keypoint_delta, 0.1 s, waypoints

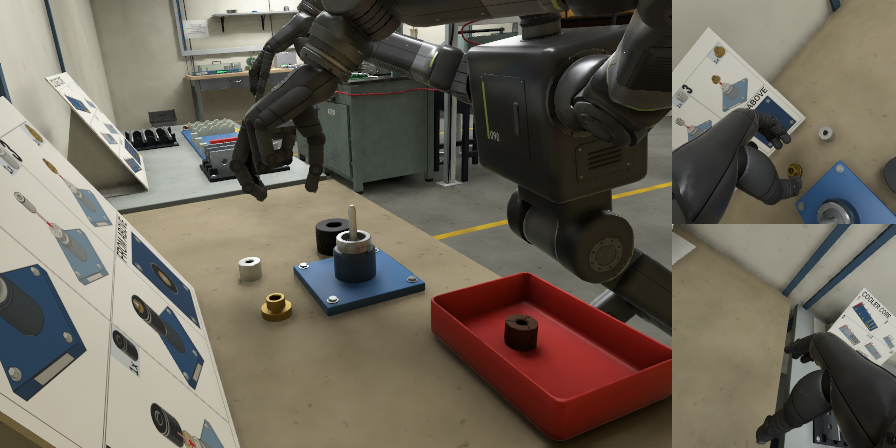R -91 82 951, 0 100 0, -99 0 -17, 96, tips 15 -12 123, 21 106 124, 4 106 125, -13 107 122, -28 104 102. L -70 155 572, 1 100 0, 99 -1 15, 45, tips 15 -17 124, 24 -77 125, 6 -77 125, -10 -40 66, -21 -39 59. Camera 295, -2 34 94, 100 7 0

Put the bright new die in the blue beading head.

R501500500499499500499499500 L460517526493500497501499506t500500500i500500500r500500500l500499499
